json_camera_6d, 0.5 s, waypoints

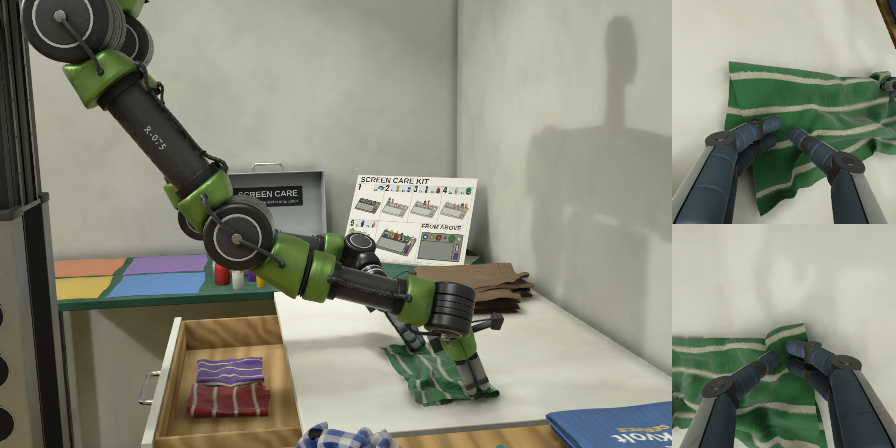R 246 282 1297, 36 81 47, 17 44 -88, 7, tips 0 -13 145, 12 11 147, -12 10 146. L 163 245 1504, 56 82 -13, -12 -8 -99, 9, tips 0 13 146, 12 -12 146, -12 -15 148. Base. Camera 1326, -2 -99 -17
{"right": {"position": [0.246, 0.282, 1.297], "rotation": [0.917, -0.399, -0.024, 0.168, 0.439, -0.883], "gripper": 0.007, "thumb": [0.000, -0.013, 0.145], "index": [0.012, 0.011, 0.147], "middle": [-0.012, 0.010, 0.146]}, "left": {"position": [0.163, 0.245, 1.504], "rotation": [0.820, -0.571, -0.052, -0.116, -0.078, -0.990], "gripper": 0.009, "thumb": [0.000, 0.013, 0.146], "index": [0.012, -0.012, 0.146], "middle": [-0.012, -0.015, 0.148]}, "base": [0.000, 0.000, 0.000]}

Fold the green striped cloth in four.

{"right": {"position": [0.246, 0.284, 1.298], "rotation": [0.916, -0.400, -0.022, 0.168, 0.435, -0.884], "gripper": 0.012, "thumb": [0.000, -0.013, 0.145], "index": [0.012, 0.012, 0.147], "middle": [-0.012, 0.019, 0.149]}, "left": {"position": [0.160, 0.250, 1.507], "rotation": [0.824, -0.564, -0.048, -0.113, -0.081, -0.990], "gripper": 0.017, "thumb": [0.000, 0.013, 0.146], "index": [0.012, -0.012, 0.145], "middle": [-0.012, -0.029, 0.151]}, "base": [0.000, 0.000, 0.000]}
